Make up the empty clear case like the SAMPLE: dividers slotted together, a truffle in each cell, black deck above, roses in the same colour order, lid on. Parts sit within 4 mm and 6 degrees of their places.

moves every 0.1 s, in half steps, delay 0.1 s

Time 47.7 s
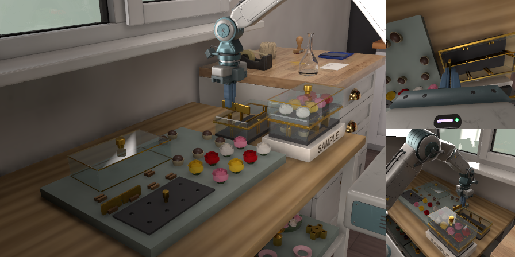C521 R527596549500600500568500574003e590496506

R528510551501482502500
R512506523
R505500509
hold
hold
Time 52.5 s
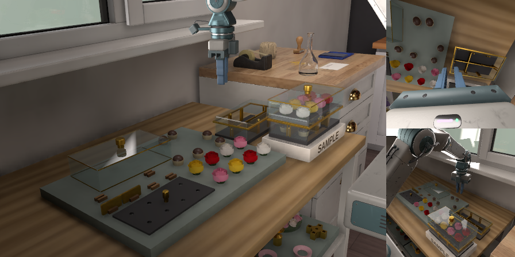C521 R516575532500600500531500595017e590489497

R437498405498468501500
R438500406500468500500
R439500404500468500500
R440500405500466500500
R438500406500466500500
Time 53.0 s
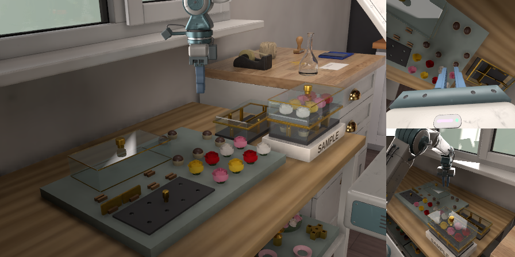C521 R500575508500600500502500600017e581491491

R437500405500466500500
R440502405500466500500e455524483
R440500405498466501500
R439500408498468501500
R438502406500468500500
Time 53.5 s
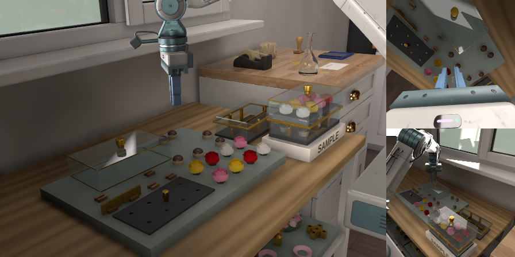C521 R483575483500600500471500596017e568497485

R440504405500468500500
R440506405500468500500
R438508406501468502500
R438516406501470502500
R442524409498472501500
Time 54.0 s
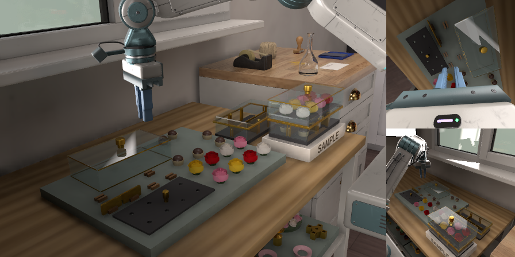C521 R469576461500600500447500585017e556506476

R444534412498472501500
R445546417500474500500
R451562424500476500500
R461580440501478502500
R476580461501482502500
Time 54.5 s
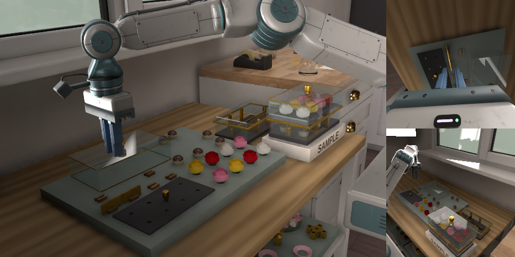C521 R454591437501600500427501568017e539529457

R488564479501488502500
R495538496498494501500
R500516500
hold
hold
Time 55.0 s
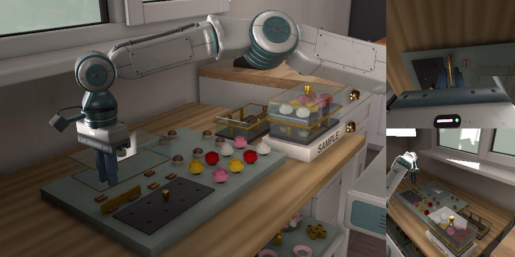C521 R452600435501600500423501564017e537534455

hold
hold
R502514499
R503532498e499508510
R505552497e497516514
R505562497
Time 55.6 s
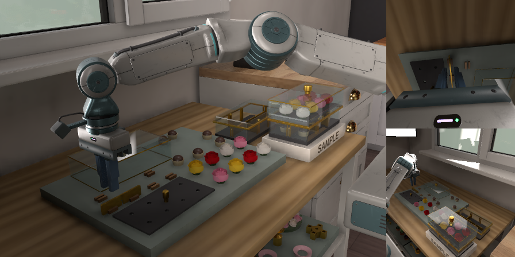C521 R452606434500600500423501564017e536536457

R503550498
R500530500
R500512500
hold
hold
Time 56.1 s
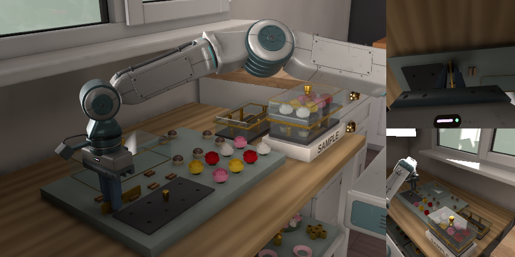C521 R453614434501600500423501564017e535539458

R501498502501498502483
hold
R502500499500500500500
hold
R502498499
R502484499
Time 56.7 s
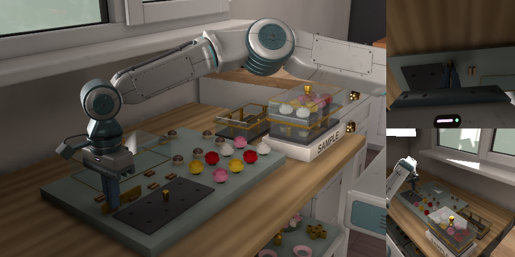C521 R453614434500600500423500564003e536538458

R504464502
R512440516500506500500
R524426539500512500500
R539434565499518498500
R553454583499522498500
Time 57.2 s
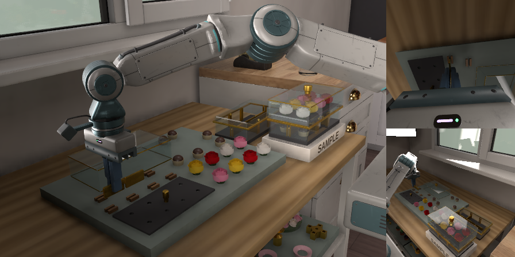C521 R456601439500600500427500568003e541526464

R559474593500526500500
R562482594500526500500
R562490594499528498500e553450564
R561496592499530498500
R559500593500530500500
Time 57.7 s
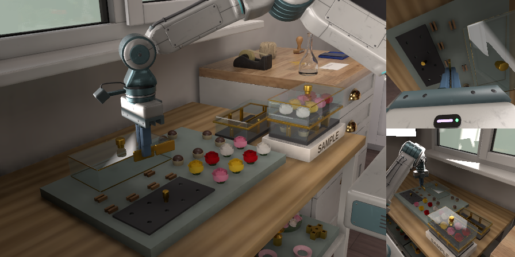C521 R472596464500600500445500584003e555509481

R562500594500530500500
R562500594499532498500
R561498596501534497500
R560498595502534499500
R562498594500534500500
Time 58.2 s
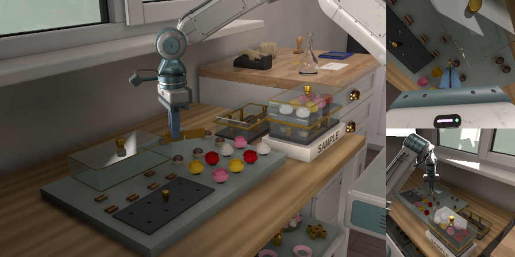C521 R488596488500600500472500596003e569500490

R563500595500536500500
R561500596500536500500e545484531
R560500595500534500500e545488531
R562500594499534498500e543490528
R562498594501534497500e538492524
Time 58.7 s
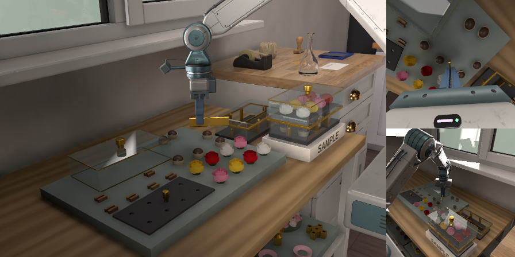C521 R503596511500600500501500600003e579496497

R562500594502534499500
R563500595500532500500
R563500595500532500500
R560500595500530500500
R560502595502528499500
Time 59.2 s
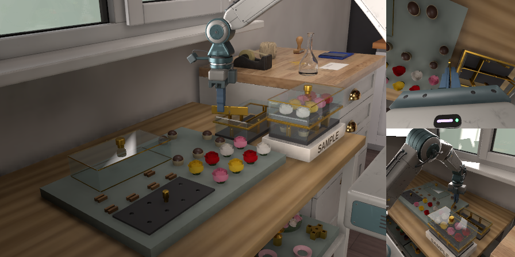C521 R519596535500600500531500595003e588495503

R563502595502528499500
R563502595500526500500
R562504594500524500500
R559506588500522500500
R545508571502516499500
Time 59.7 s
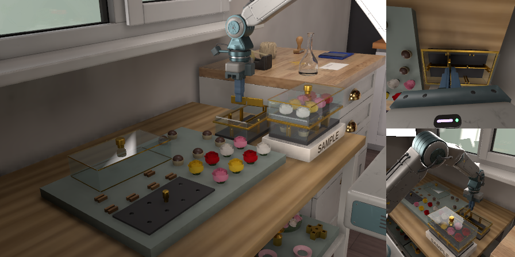C521 R535596560500600500553500585003e595498511

R531508547500510500500
R515504524
hold
R500500500
hold
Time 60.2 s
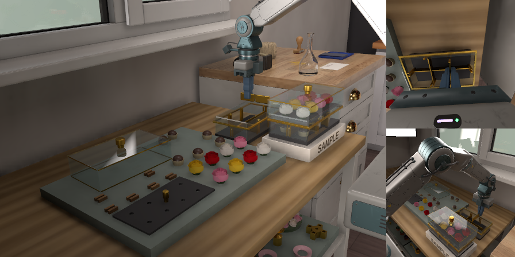C521 R542598571500600499560500580003e597501516

hold
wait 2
R501510497500502500500
R500520496
R501526497
R499524498e502510511
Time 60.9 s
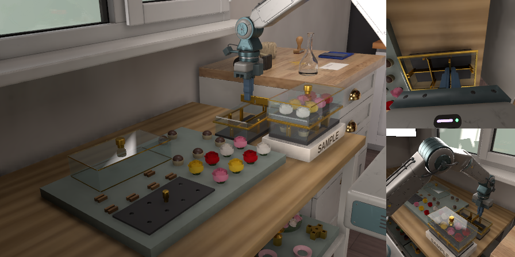C521 R542600571500600500561500579003e597502516

R500516500
hold
hold
hold
R500508500
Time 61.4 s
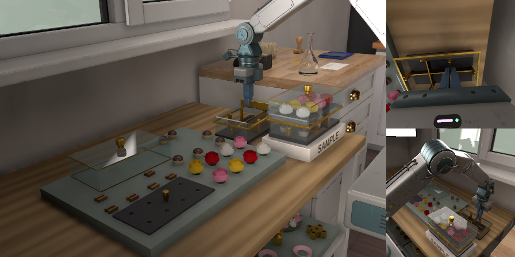C521 R542603571500600500561500579003e597503517

R500520500
R500528500
R500530500
R500528500
R500526500
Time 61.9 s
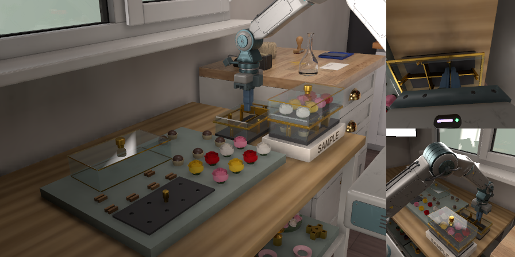C521 R542609571500600500561500579003e596505519

R500522500
R501522497
R499522498
R500518500
R500510500
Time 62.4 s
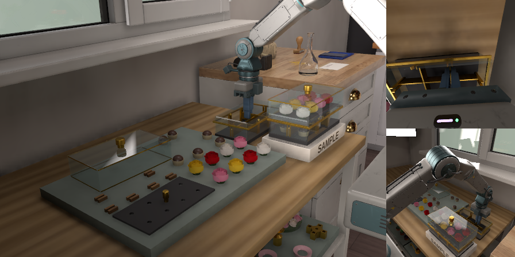C521 R542616571500600500561500579003e594508521

hold
hold
hold
R500500500500500500511
hold
hold
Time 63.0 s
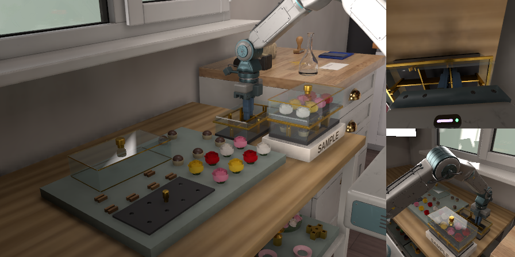C521 R542616571500600500561500579014e594508521

hold
R500490500
R500472500
R500444500
R500418500
R493400497500504500534
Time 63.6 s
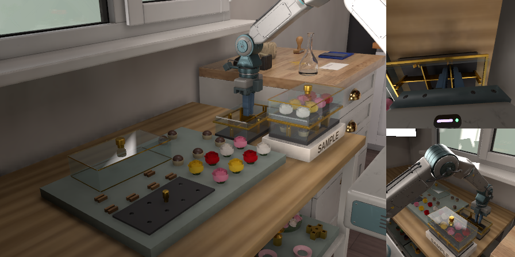C521 R542608571500600500561500579014e596503518

R484396489500510500500
R465404477500516500500
R448416464500518500500
R432434454499520498500
R423454446499522498500
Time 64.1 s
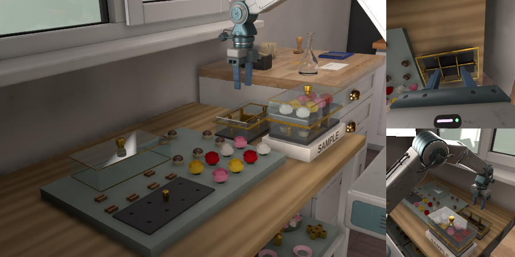C521 R534583565500600500570500572048e593496508

R415474442500524500500e460506480
R411486439500524500500e456512482
R411494439500524500500
R410498437500524500500
R410502437498524501500
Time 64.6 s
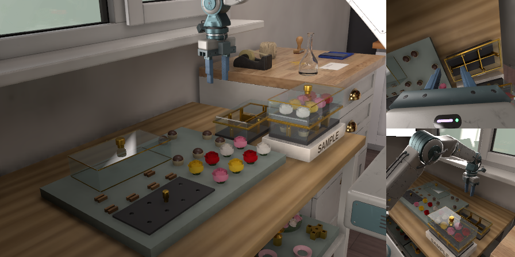C521 R514578551500600500582500557048e583498503

R411506439498524501500
R413514441500524500500
R413522438500524500500
R415534442501524502500
R420546446501522502500
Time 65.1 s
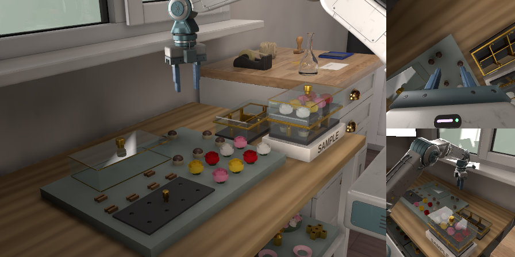C521 R490580535500600500593500537048e567506497

R433562452500520500500
R449580463500518500500
R468580478500514500500
R484564489501510502500
R493538497
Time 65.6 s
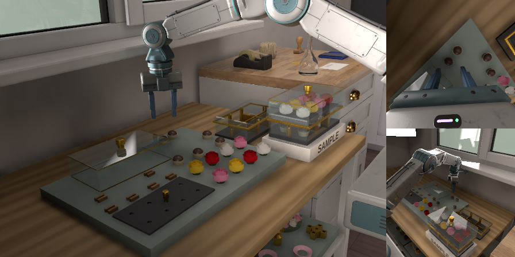C521 R474599524501600500598499520048e553521493

hold
R501502502
hold
hold
R500500500
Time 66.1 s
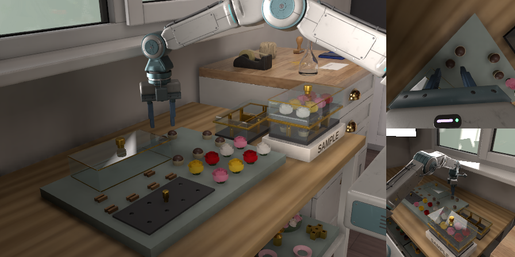C521 R474602523500600500598500518048e553522493

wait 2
R500514500
R498532501
R498554501
R498562501
R500550500
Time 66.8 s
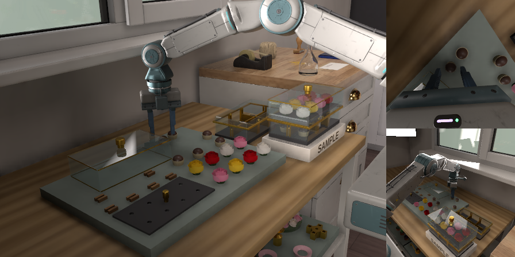C521 R473610524500600500598500518048e551525493

R500530500
R500512500
hold
hold
R501500502500500500479
hold
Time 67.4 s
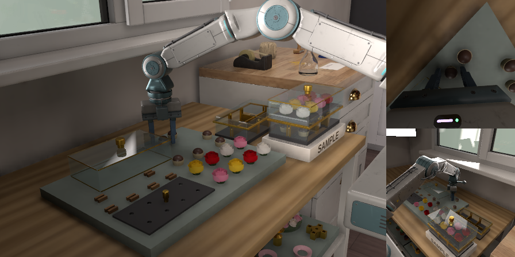C521 R473616524500600500598500518048e550528494

hold
hold
R500496500
R500482500500500500495
R503460501
R508428505500494500500e519468505
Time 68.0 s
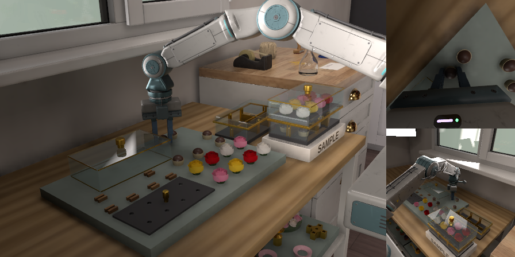C521 R473615524500600500598500518030e550527494

R516404511500488500500
R532398525500484500500
R547404535499482498500
R565422549499480498500
R578442558500478500500
